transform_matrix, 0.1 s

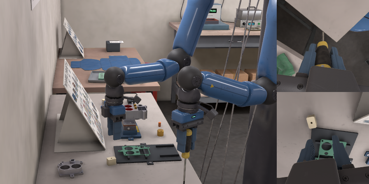R 523 -117 108, -1 -1 -100, 2 -100 1, 38. L 421 216 177, 0 0 -100, -98 -20 0, 29. Base. Camera 1120 1278 746, -43 -86 -30, -90 44 2
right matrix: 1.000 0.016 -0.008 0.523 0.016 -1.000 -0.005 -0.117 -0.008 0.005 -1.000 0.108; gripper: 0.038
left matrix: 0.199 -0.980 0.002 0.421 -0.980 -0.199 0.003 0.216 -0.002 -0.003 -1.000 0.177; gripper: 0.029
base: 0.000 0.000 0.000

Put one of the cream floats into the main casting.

right matrix: 1.000 0.017 -0.001 0.538 0.017 -1.000 0.001 -0.099 -0.001 -0.001 -1.000 0.085
left matrix: 0.199 -0.980 0.002 0.420 -0.980 -0.199 0.002 0.216 -0.002 -0.002 -1.000 0.178; gripper: 0.000
